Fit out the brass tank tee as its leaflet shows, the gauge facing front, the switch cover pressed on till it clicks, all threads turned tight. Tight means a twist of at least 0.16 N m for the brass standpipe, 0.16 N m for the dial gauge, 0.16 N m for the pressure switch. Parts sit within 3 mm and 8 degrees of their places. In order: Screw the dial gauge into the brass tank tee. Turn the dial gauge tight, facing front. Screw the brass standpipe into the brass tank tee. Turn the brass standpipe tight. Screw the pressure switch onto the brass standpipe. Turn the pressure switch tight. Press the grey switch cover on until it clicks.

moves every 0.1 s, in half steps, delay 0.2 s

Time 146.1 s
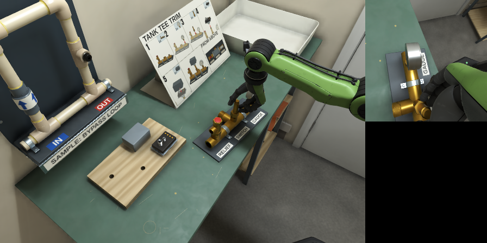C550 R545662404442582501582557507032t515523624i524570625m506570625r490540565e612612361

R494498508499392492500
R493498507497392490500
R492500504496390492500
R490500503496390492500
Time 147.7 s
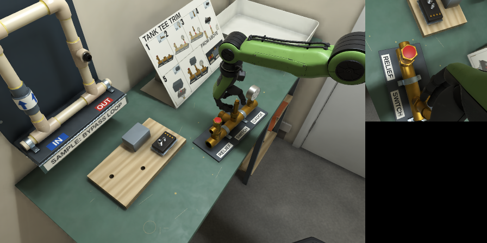C550 R544662404561579504421561500032t515523624i524570625m506570625r490540566e593590369

R507498493497384498500
R510502493498386499500
R510500497498388499500
R513500499498388499500
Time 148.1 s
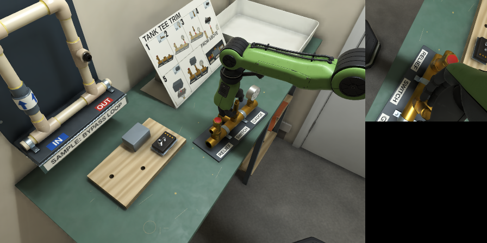C550 R544662404540579546447561441032t515523624i524570625m506570625r490540566e597598364

R510500503501388498500
R512502504501388498500
R509500504501414498500
R505500503501454498500
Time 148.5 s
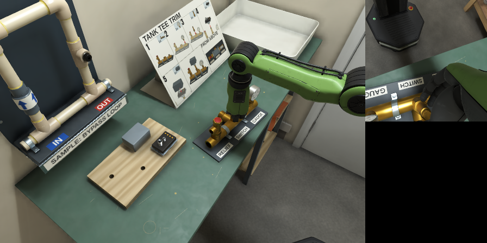C550 R544662403495579560506561421032t515523624i524570625m506570625r490540566e603606359

hold
R500500503
hold
Rt500504500i500496500m500495500
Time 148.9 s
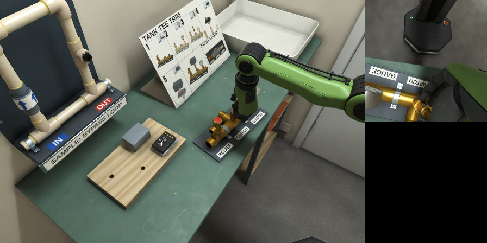C550 R544662404472579554537561430032t515523624i524570625m506570625r490540566e607609358

hold
Rt500504500m500495500
Rt500504500i500496500m501500500
Ri500496500
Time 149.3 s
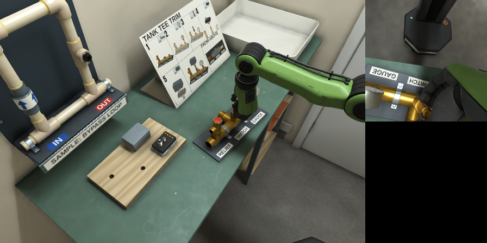C550 R544662404473579554537561430027t515526624i524568625m506568625r490540566e607609358

Rt500504500m500500499
Rt500499500i500501500m500499499
Rt501505499i499498500m499496499r500500499
Rt501509498i499496499m500494499r500500497
Rm500495499
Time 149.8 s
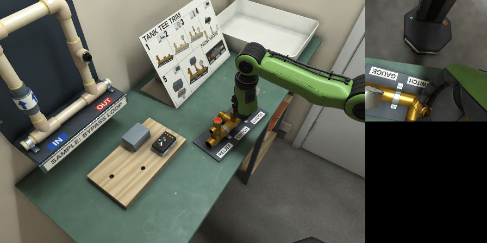C550 R544662404473579554537561430023t515528624i524565625m506567625r490540566e607609358

R497500500500524500500t501510498i500495499m500494499r500500497
R494502501499566502500t501511497m500493498r500500497
R490502500499598502500t501512497i499495499
R490502500502610501500t502513496i499494498m500492497r500500497
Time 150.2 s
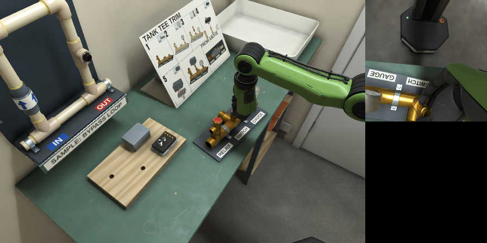C550 R544661404479580557529560426020t515530624i524563625m506567625r490540563e606609359

R490502503502612501500r500501497
R491502506502612501500
R493502507503614502500i499495498r500501497
R494502508504614501500
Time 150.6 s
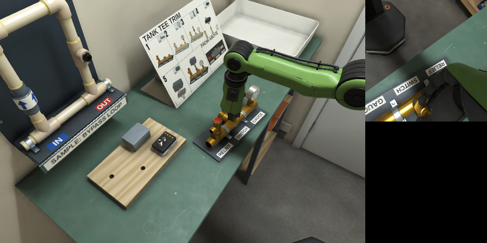C550 R544662404525580555468561427020t514530624i524562625m507566625r490541559e599602362

R495500511504616501500
R499500512504616501500i499497499r500501499
R501500513504616501500
R504500512506616502500
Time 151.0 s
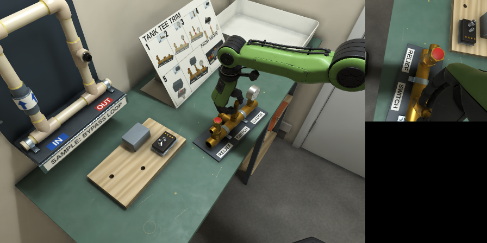C550 R544662404558579521425561475020t514529624i524562624m507566625r490542556e594592367

R505500511506616502500
R507500510506616502500t505514496r500501500
R510500510506614502500
R511498508508614503500
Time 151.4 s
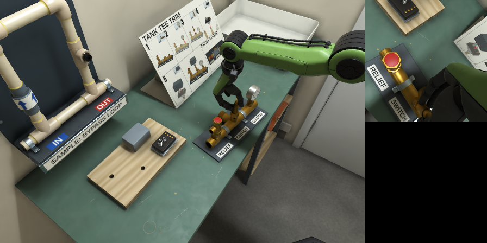C550 R544662404555580475430560540020t513530624i524562624m506566625r490543556e594590371

R511498505508614503500
R512498504507612505500
R512498501507610505500
R513498499505610506500t503511497i499495499m499492497
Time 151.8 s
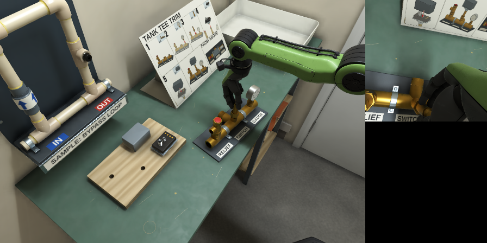C550 R544662404519583448480555581018t515532623i524562625m507566625r490543556e601598370

R511500498505610506500
R511500495504610508500
R507500493501608508500
R506500492501608508500
